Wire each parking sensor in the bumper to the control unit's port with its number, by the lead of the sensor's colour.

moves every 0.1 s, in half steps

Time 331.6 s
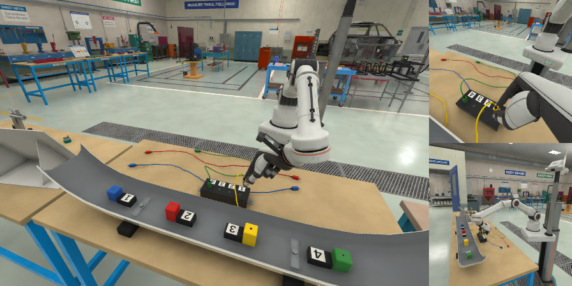C529 R531617393449586503518507598000t521553676i522582678m509564589r486561579l469560572e588530453

R442524527521496532500
R449528523519496528500
R464524516513498519500
R481516509509498511500
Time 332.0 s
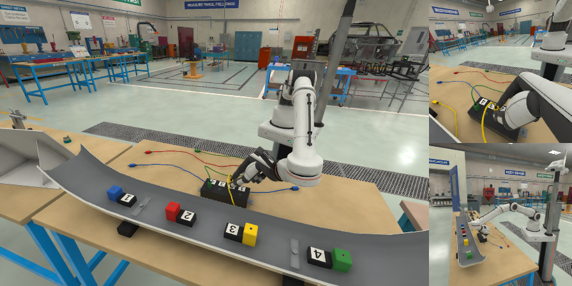C529 R521621397435575511515498599000t521553676i522582678m509564589r486561579l469560572e587539450

R492506504t503515495i503484495
R498502503500500503500t502510497i502490497
Rt501508498i501491497
hold
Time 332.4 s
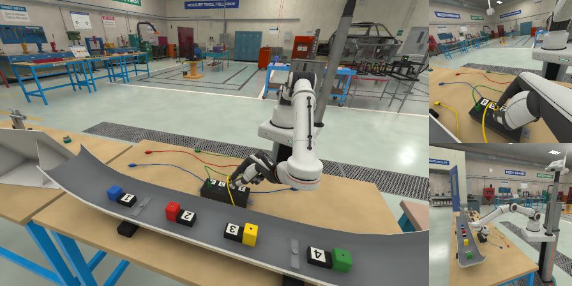C529 R520622397434574511514498599000t522552677i522583678m509564589r486561579l469560572e587541449

Rt501508498
hold
R495500504t502510497
R474502509494500501500t502511497i502490497
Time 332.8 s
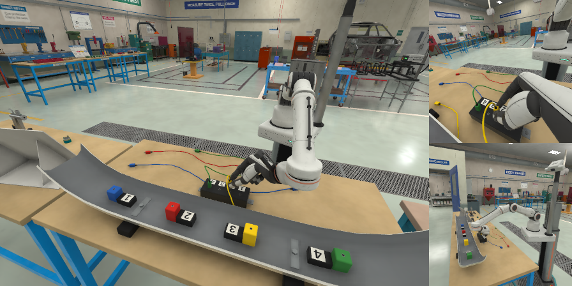C529 R519623397434574511514498599000t522552677i522583678m509564589r486561579l469560572e586541449

R455502512490500500500i502489497
R455504512490500500500t502512496i502488496
R466508510493500500500t502514495i502485495
R483508507t502517494i502483494
